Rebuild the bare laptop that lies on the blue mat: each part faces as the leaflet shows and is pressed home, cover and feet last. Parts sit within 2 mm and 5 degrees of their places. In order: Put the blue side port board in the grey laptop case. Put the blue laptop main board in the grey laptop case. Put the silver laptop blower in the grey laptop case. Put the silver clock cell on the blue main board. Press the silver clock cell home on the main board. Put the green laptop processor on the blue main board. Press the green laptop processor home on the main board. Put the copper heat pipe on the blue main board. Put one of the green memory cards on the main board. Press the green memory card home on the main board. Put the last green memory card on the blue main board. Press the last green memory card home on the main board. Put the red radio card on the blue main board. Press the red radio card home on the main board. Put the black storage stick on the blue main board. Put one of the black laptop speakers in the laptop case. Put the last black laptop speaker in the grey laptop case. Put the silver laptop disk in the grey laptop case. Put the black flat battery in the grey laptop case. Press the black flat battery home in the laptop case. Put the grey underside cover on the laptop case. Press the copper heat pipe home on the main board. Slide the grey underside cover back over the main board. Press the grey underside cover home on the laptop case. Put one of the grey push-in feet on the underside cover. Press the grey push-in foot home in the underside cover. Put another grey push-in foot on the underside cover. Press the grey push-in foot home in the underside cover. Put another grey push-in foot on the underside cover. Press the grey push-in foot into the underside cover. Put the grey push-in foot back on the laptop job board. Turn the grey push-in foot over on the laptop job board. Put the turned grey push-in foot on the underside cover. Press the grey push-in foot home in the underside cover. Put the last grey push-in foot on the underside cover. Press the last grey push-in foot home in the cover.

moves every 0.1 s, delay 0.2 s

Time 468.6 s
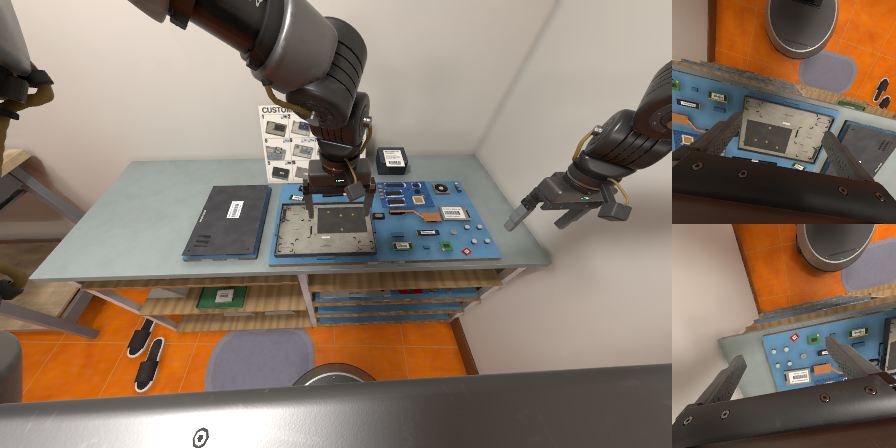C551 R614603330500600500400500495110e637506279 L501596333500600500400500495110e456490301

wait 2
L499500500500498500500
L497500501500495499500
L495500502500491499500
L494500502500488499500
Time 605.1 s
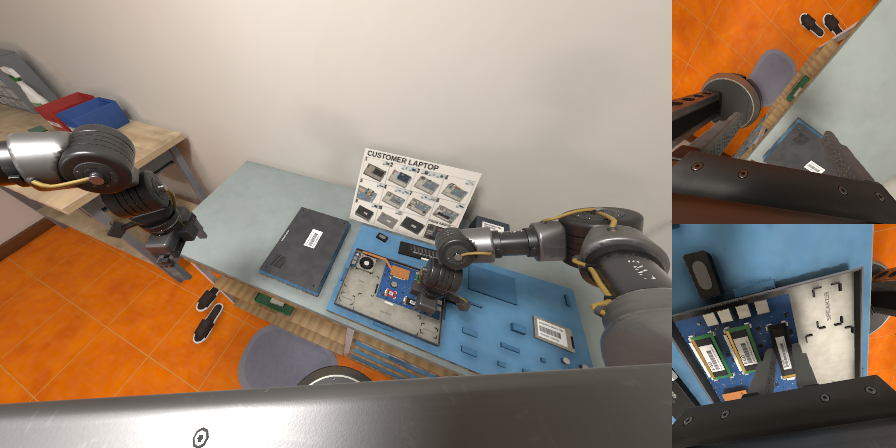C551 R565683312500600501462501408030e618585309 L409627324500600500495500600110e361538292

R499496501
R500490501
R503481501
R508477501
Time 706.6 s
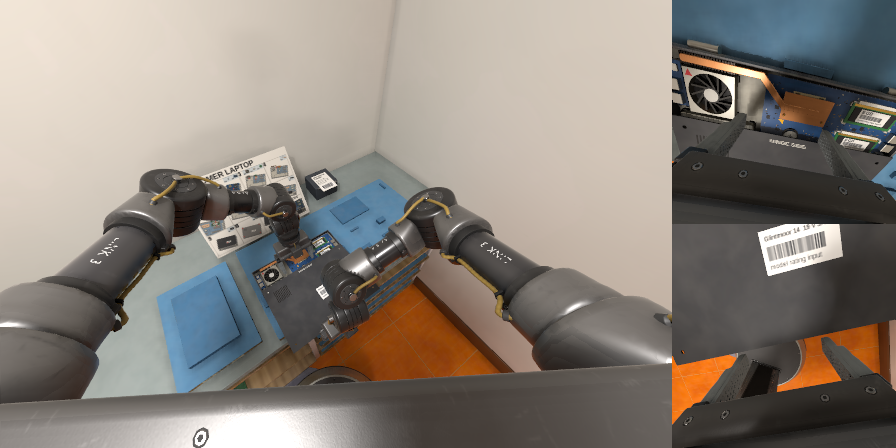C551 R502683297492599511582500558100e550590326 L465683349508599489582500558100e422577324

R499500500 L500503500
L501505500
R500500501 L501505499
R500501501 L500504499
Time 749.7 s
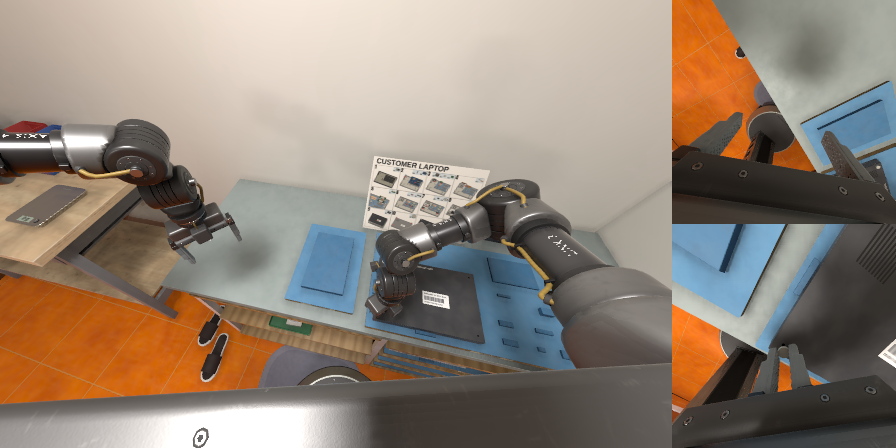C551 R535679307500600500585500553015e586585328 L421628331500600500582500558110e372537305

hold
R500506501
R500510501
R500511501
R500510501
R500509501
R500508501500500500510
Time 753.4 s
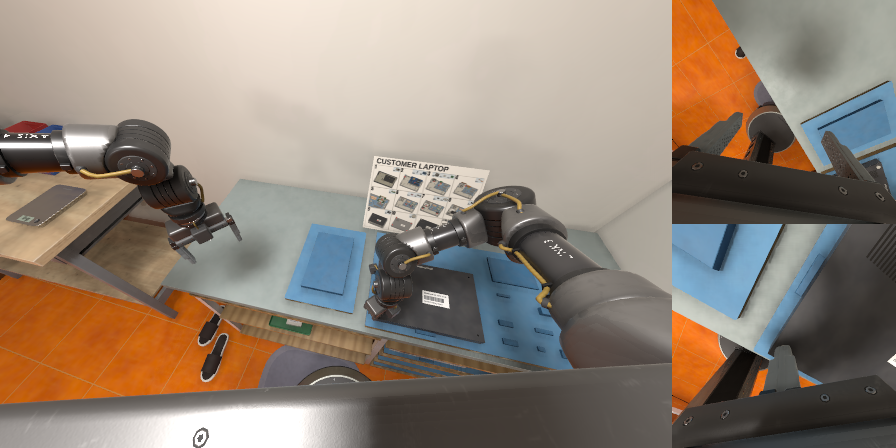C551 R535682307500600500585500553000e586588327 L421628331500600500582500558110e372537305

R522491495500500500508
R530497494e528493493
R536501494500500500505e535494489
R544502493 L501502503
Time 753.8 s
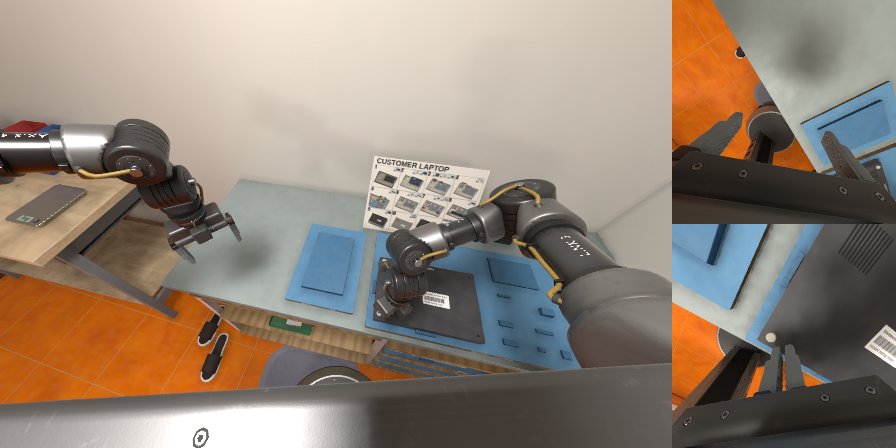C551 R542676306500600500585500553002e592584327 L421628331500600500582500558110e372537305

R550503492500500500504
R557502490
R563502488499500500505
R567501488
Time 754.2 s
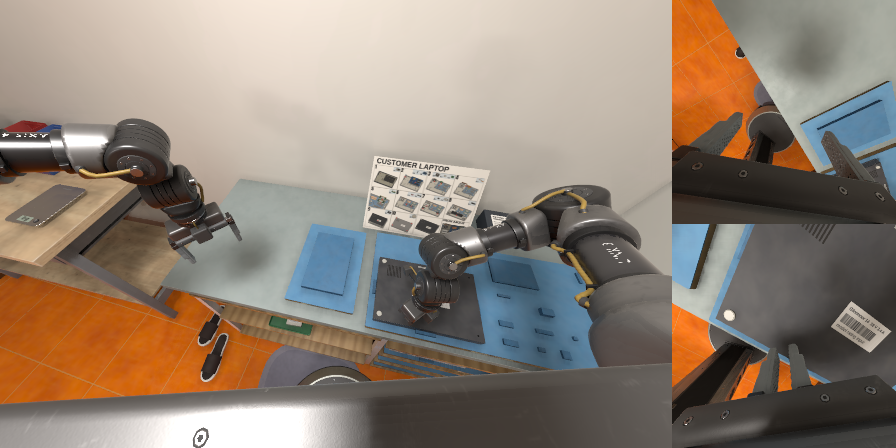C551 R559676302500600500585500553015e610581320 L421628331500600500582500558110e372537304

R569502488500500500504e565481438
R568502488e559478433
R569502488e551476430
R569501488
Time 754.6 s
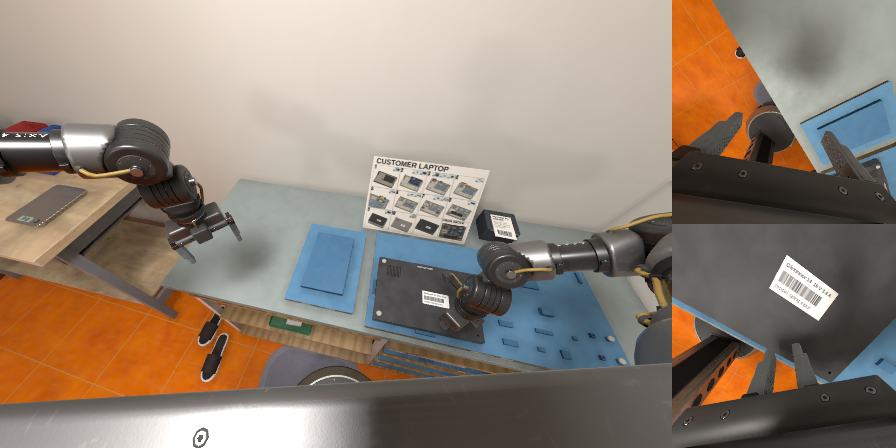C551 R586676297500600500585500553024e636576300 L421628331500600500582500558110e372537305

R570502488
R568502488
R569502488500500500503
R569501488
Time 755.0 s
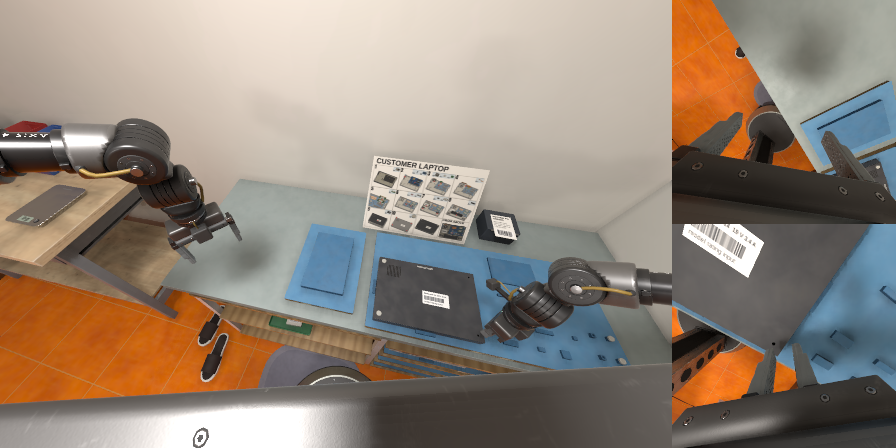C551 R614676292500600500585500553024e653567274 L421628331500600500582500558110e372537305

R568501488
R568501488
R569501488
R569502488
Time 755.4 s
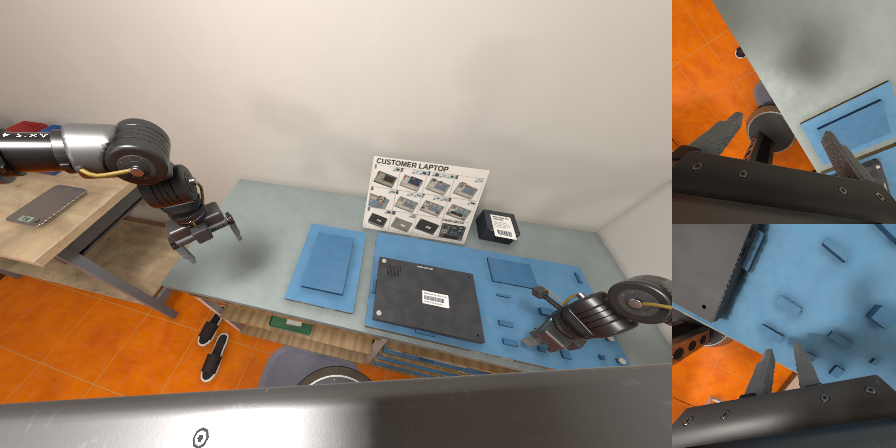C551 R641676286500600500585500553027e658560255 L421628331500600500582500558110e372537305

R568502488
R565501489
R563501489
R556501490
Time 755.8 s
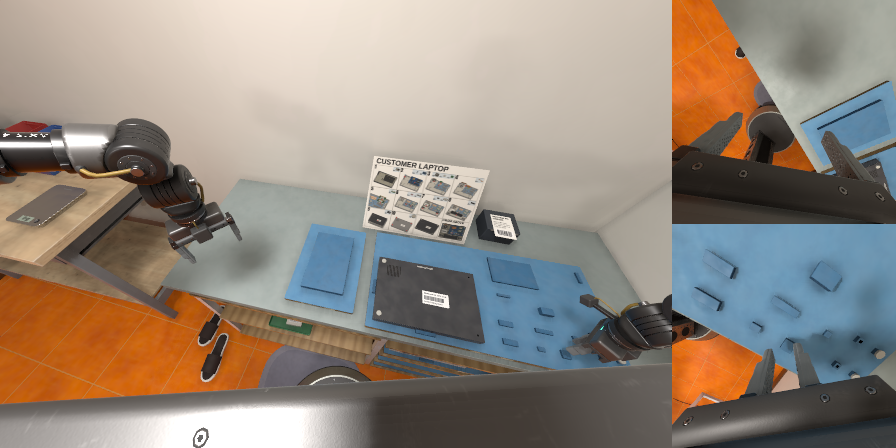C551 R669677281499600500584500553027e659557248 L421628331500600500582500558110e372537305

R550501492
R543502493
R537503494
R529505495
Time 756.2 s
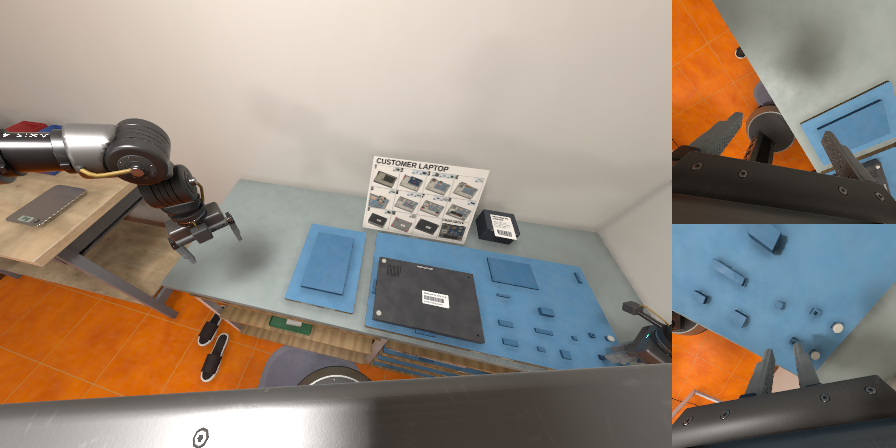C551 R691676277499600500585500553027e659559251 L421628331500600500582500558110e372537305

R523506497
R515507498
R509507499
R504508500
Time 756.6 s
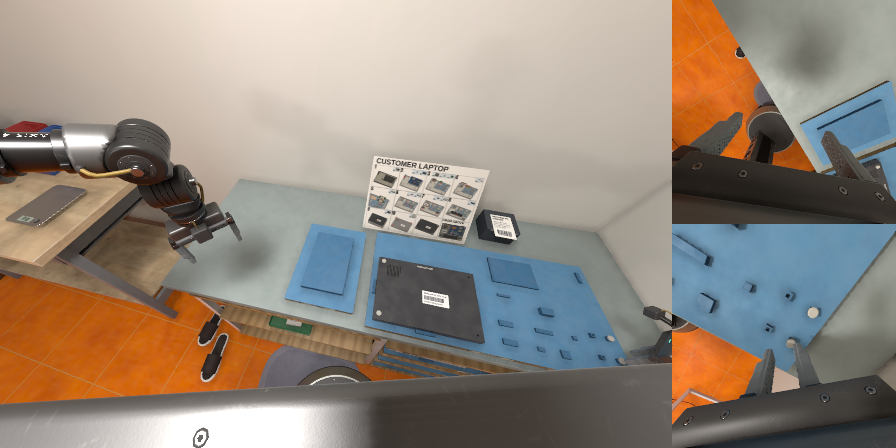C551 R702678274500600500584500554027e658565256 L421628331500600500582500558110e372537305

R502508500
R500508501
R499506501
R500504501
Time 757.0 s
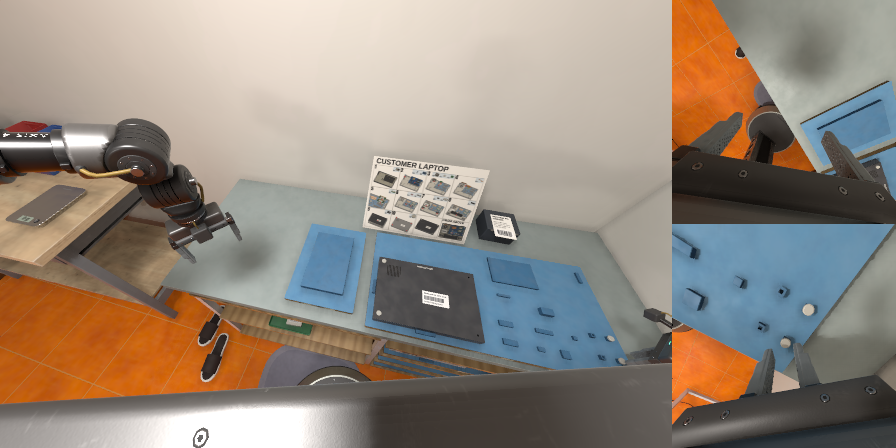C551 R704681274500600500584500554027e657568259 L421628331500600500582500558110e372537305

hold
hold
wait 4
R501508502500500500497
R502514502500500500495
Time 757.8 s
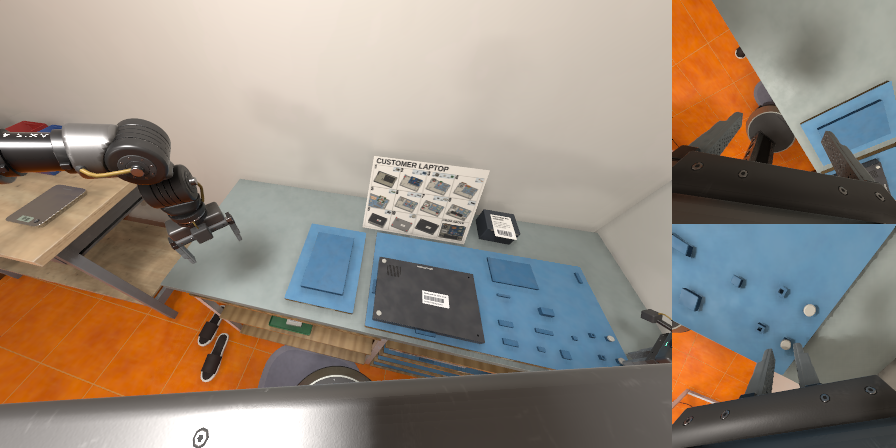C551 R704682274500600500584500554027e656569259 L421628331500600500582500558110e372537305

R501517502
R501514502
R500509502
R500504501
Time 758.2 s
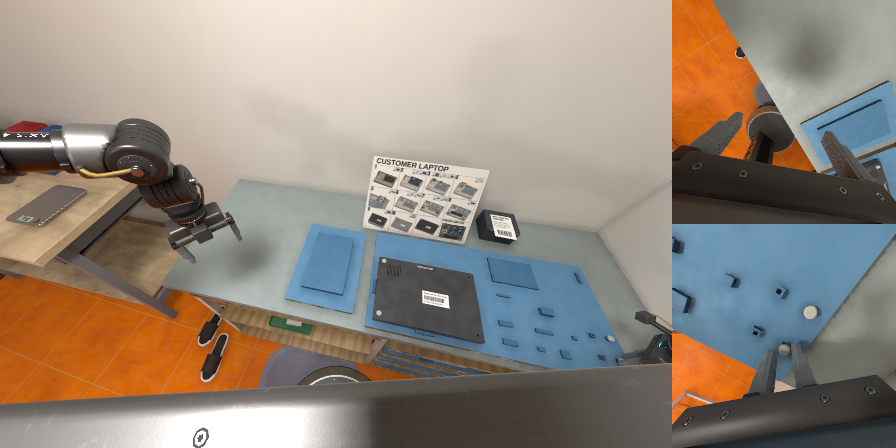C551 R705686274500600500584500554022e655574261 L421628331500600500582500558110e372537305

hold
R499501501500500500496
R500501501
R500501501
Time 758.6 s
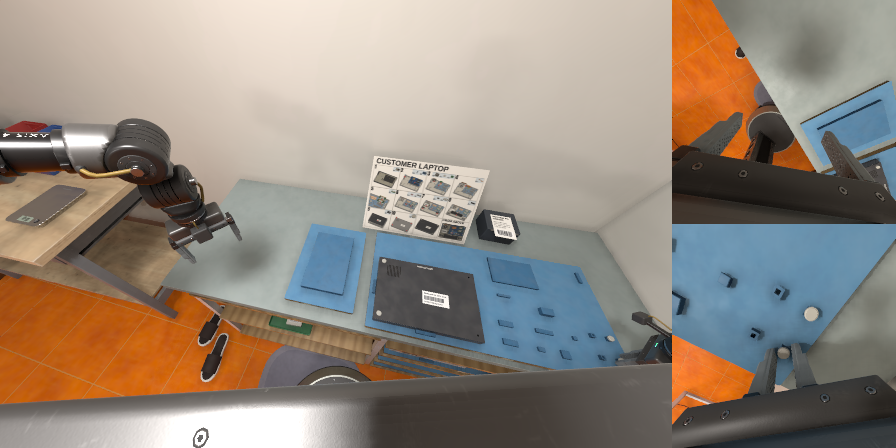C551 R705688275500600500584500554022e654577262 L421628331500600500582500558110e372537305

hold
R500501501499500500495
hold
hold
hold
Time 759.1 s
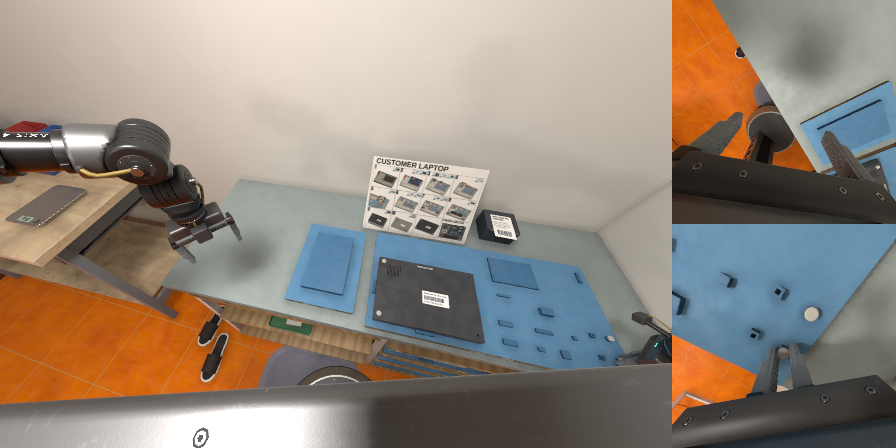C551 R705688274500600500584500554017e654577262 L421628331500600500582500558110e372537305

R500501501500501500495
R500500501
R500495501
R500489502500500500500
R498477503
R495466505
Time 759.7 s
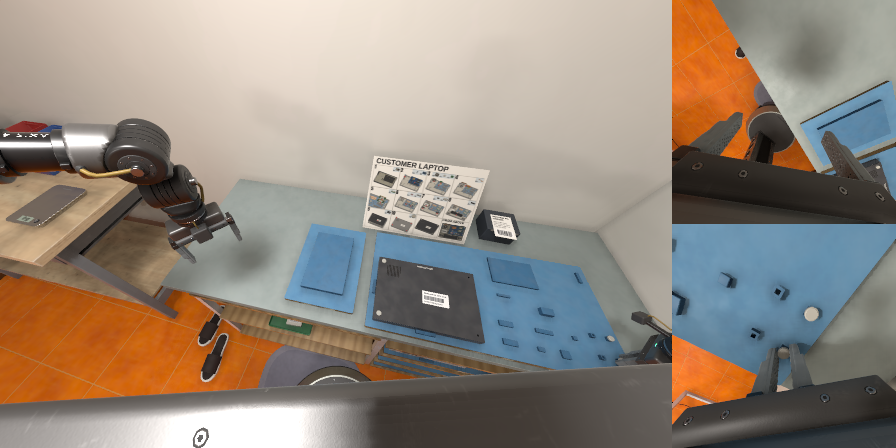C551 R705688274500600500585500553017e654576262 L421628331500600500582500558110e372537305

R487468507
R482481510
R488491508
R496499505 L501501502
